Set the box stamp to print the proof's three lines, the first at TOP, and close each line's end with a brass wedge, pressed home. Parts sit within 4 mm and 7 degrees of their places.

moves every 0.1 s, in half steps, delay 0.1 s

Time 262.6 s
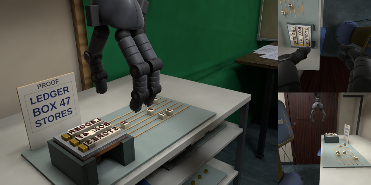C522 R489543360500600499570500429090t500443677i515556678m485555678e589412392

hold
hold
hold
hold
hold
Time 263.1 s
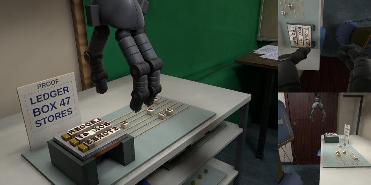C522 R489543360500600499570500429090t500443677i515556678m485555678e589412392

done
